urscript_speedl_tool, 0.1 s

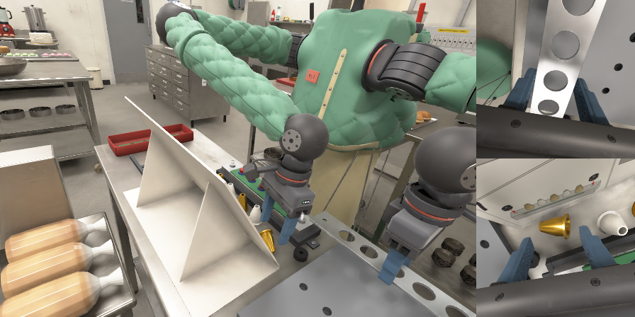R 104 378 403, -12 99 -6, -43 0 90, 62. L 294 344 286, 0 100 0, -82 0 -58, 52. Camera 1273, 3 47 88, 100 -7 0

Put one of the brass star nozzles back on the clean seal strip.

speedl(in_tool([0.002, 0.004, 0.090, 0.00, 0.00, 0.00]), a=5) # right
rq_move(111) # right
speedl(in_tool([0.000, 0.000, 0.000, 0.00, 0.00, 0.00]), a=5) # left
rq_move(159) # left
